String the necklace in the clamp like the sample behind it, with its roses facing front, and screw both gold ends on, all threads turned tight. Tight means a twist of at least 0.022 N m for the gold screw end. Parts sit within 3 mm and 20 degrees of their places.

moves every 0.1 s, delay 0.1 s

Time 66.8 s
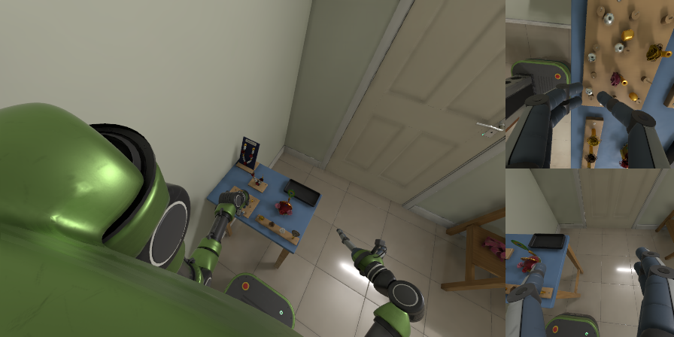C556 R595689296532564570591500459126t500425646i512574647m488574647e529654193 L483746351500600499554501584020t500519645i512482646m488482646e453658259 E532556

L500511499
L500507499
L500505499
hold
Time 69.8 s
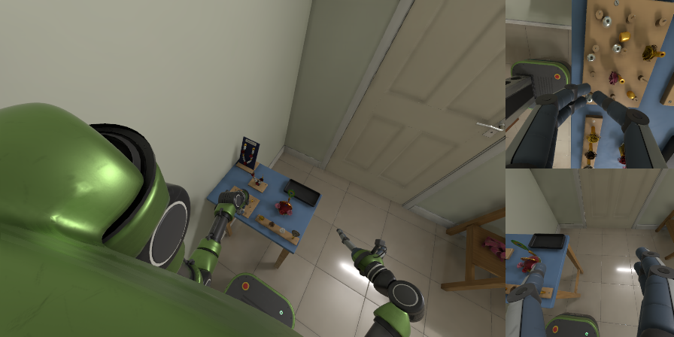C556 R595689296532564570591500459126t500425646i512574647m488574647e529654193 L483743351500600500554500584004t500512645i512493646m488489647e453658258 E532556

L508469524501514502500
L513465539500523503500
L518463552500531504500
L520463559500535504500
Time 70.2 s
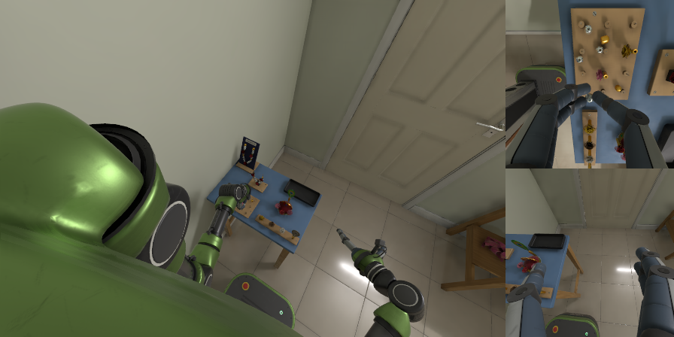C556 R595689296532564570591500459126t500425646i512574647m488574647e529654193 L485735358498600501564501576004t500512645i512493646m488489647e454658263 E532556

L520463562500539503500
L520462563500540501500
L519462562499541499500
L519464559498540497500
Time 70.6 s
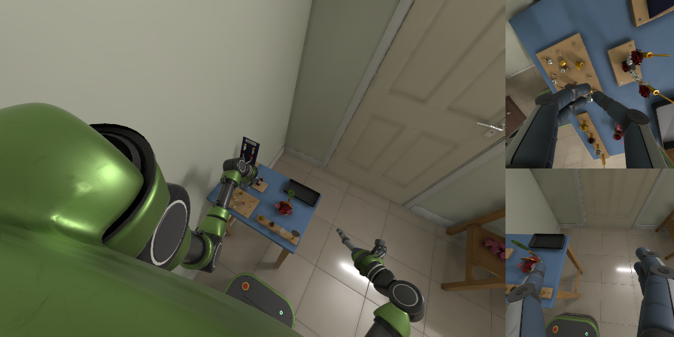C556 R595689296532564570591500459126t500425646i512574647m488574647e529654192 L492724377494600502590504544004t500512645i512493646m488489647e460657284 E532556

L516471551497535496500
L513479540496527496500
L508491526497517497500
L504500513
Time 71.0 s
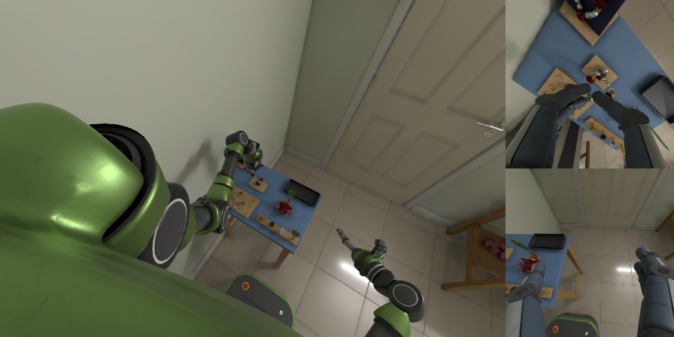C556 R595689296532564570591500459126t500425646i512574647m488574647e528654192 L497714394498600501600502505004t500512645i512493646m488489647e464650308 E532556

hold
L500502500
L500500499500500500500
hold
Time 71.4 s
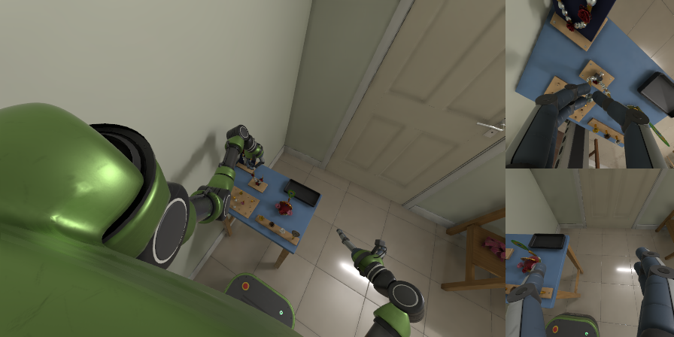C556 R595689296532564570591500459126t500425646i512574647m488574647e528654192 L498714398500600499600500497004t500512645i512493646m488489647e465647314 E532556

hold
hold
hold
L500499499
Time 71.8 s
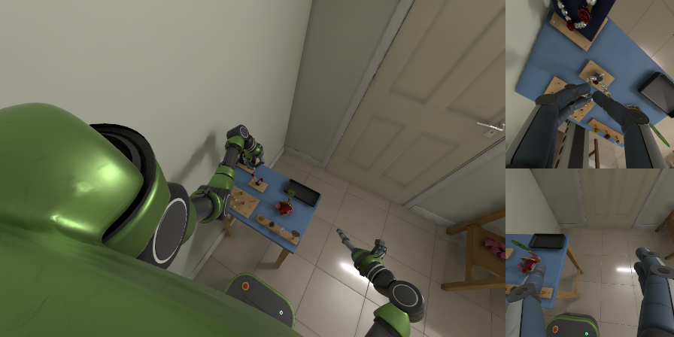C556 R595689296532564570591500459126t500425646i512574647m488574647e528654192 L498715398500600499600500497004t500512645i512493646m488489647e465647315 E532556

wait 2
L500501499
L500503499
L500504499
L500504499
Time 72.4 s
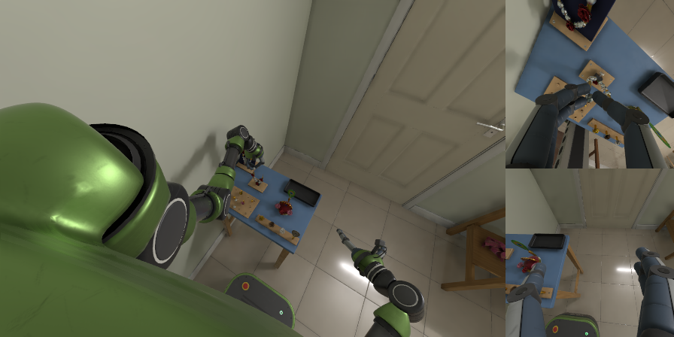C556 R595689296532564570591500459126t500425646i512574647m488574647e528654192 L498715398500600499600500497004t500512645i512493646m488489647e465647315 E532556

L500504499
L500504499
L500503499
L500502499
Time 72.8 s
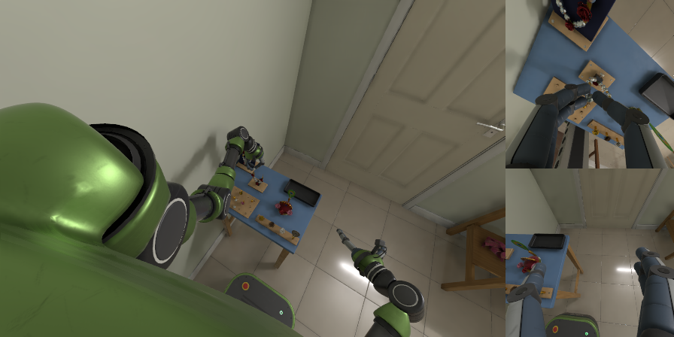C556 R595689296532564570591500459126t500425646i512574647m488574647e528654192 L498717398500600499600500497004t500512645i512493646m488489647e465647315 E532556

hold
hold
hold
L500509498
L500517498
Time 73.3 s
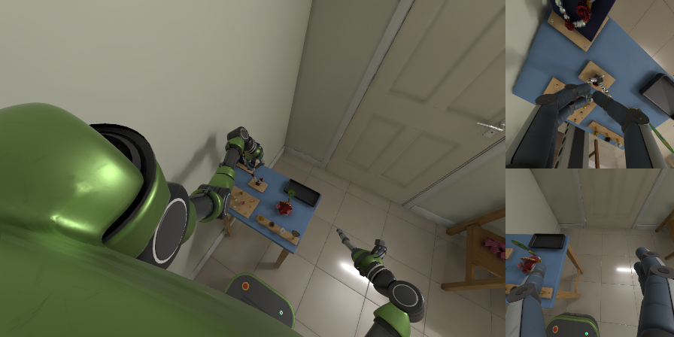C556 R595689296532564570591500459126t500425646i512574647m488574647e528654192 L499718398500600499600500497004t500512645i512493646m488489647e465647315 E532556

L500519499
L500514499
hold
hold
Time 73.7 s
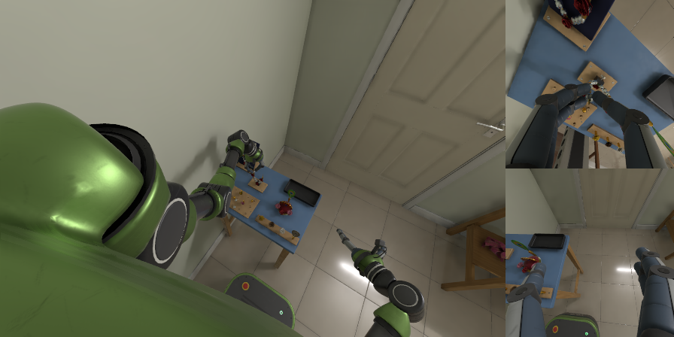C556 R595689296532564570591500459126t500425646i512574647m488574647e528654192 L499723398500600499600500497004t500512645i512493646m488489647e465646317 E532556

hold
hold
Lt500499500m500502499
Lt500499500m500501500
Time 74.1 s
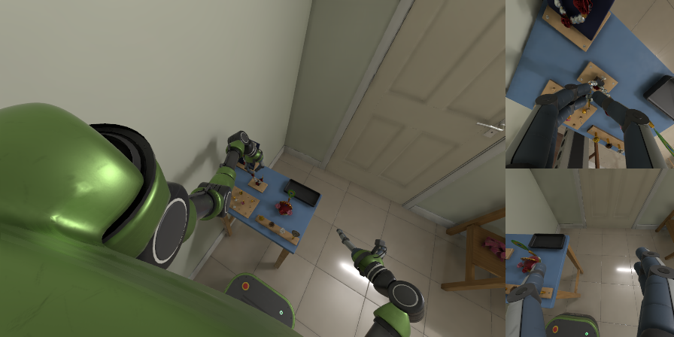C556 R595689296532564570591500459126t500425646i512574647m488574647e528654192 L499724398500600499600500497004t500512645i512493646m488489647e465646317 E532556

Lt500502500i500498500m500498500
Lt500503500i500497500m500497500
Lt500504500i500495500m500496500
Lt500508500i500490501m500492500
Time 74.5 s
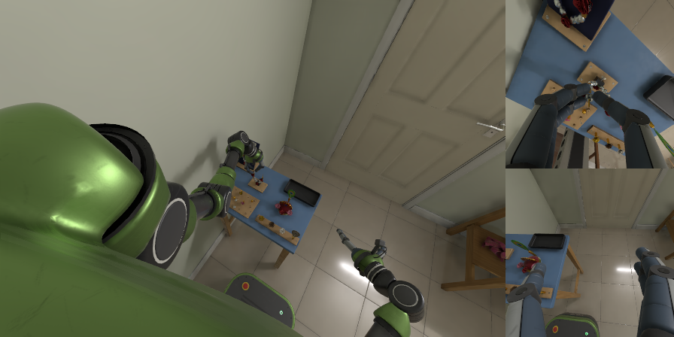C556 R595689296532564570591500459126t500425646i512574647m488574647e528654192 L499724398500600499600500497007t500514645i512492646m488487647e465646317 E532556

Lt500508500i500489501m500492500
Li500491501
Li500494500
hold
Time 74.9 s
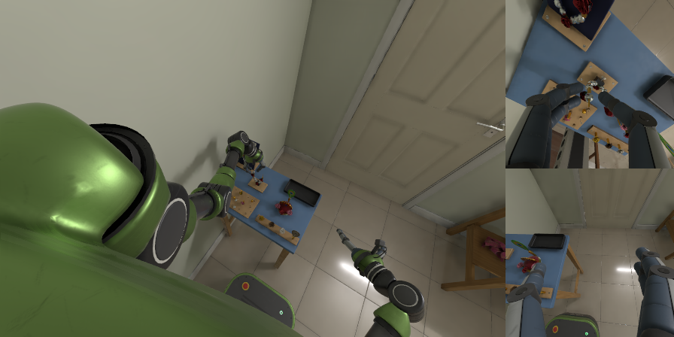C556 R595689296532564570591500459126t500425646i512574647m488574647e528654192 L499724398500600499600500497025t500522646i512481647m488479647e465646317 E532556

hold
Lm500500499
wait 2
L500492499t500499500i500501500m500501500
L498486498t500498499m500502500
L492480491t500499500m500500501
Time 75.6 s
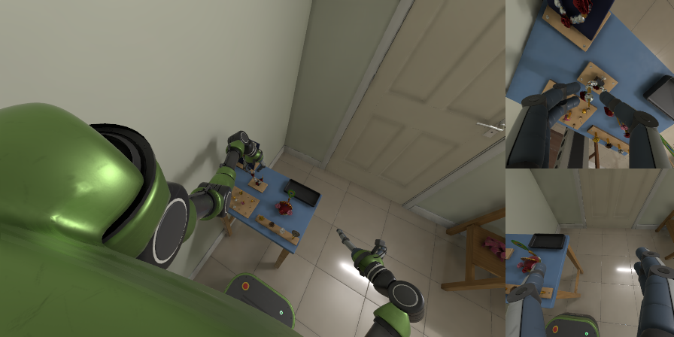C556 R595689296532564570591500459126t500425646i512574647m488574647e528654192 L499723398500600499600500497027t500523646i512478646m488478646e465646317 E532556

L484480481t500498500i500501500m500501500
L475488471502503501500t500498500i500501500
L470498465505507502500t500499500
L467506461510515503500t500499500i500501500m500503500
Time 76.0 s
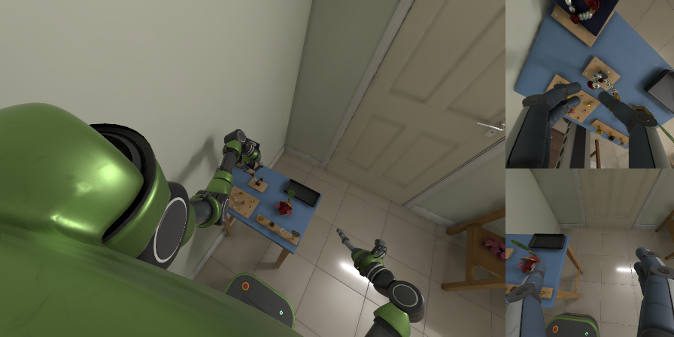C556 R595689296532564570591500459126t500425646i512574647m488574647e528654192 L494718393499600500600501496024t500521645i512479646m488479647e463650309 E532556

L466510460515523505500t500499500i500502500
L461516457517532506500t500498500i500501500m500501500
L457522455516537506500t500499500i500502500m500501500
L455533459510540504500t500498500i500501500m500502500
